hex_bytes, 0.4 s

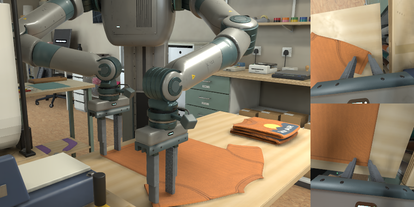R -143 366 920, 0 100 0, -70 -1 -71, 46. L 18 367 648, 0 100 0, -70 0 -72, 46. Base. Camera 388, 0 23 97, 100 0 0

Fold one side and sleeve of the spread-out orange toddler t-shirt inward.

7FA7F4840800800800A477FC7F7847800800800A4B800800800
